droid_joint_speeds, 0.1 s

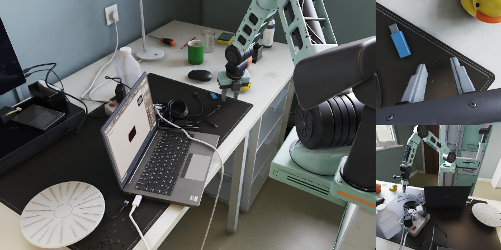R joints 49 48 10 106 -33 14 35, 630 -491 28, 18 -18 -97, -73 -69 0, 38. Torso joints 627. Camera 166 552 735, 43 -68 -60, -85 -53 -1

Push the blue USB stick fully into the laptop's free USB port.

[0.06, 0.01, 0.22, -0.19, 0.01, 0.24, -0.20, 0.66, 0.000]
